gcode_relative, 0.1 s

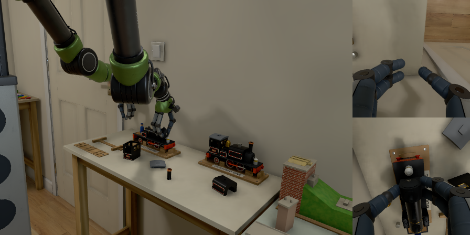R 573 85 90, -2 0 -100, -100 3 2, 29, tips 0 -24 145, 12 22 147, -12 23 146. L 643 411 85, -1 0 -100, 6 100 0, 22, tips 0 21 146, 12 -19 146, -12 -19 146. Base. Camera -269 -682 452, 74 62 -25, 65 -76 4

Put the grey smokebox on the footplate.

T1 G91 G1 X0.0 Y0.3 Z-2.3 A0.0 B0.0 C0.0 S14.8
T2 G91 G1 X0.0 Y0.0 Z0.0 A0.0 B0.0 C0.0 S22.1
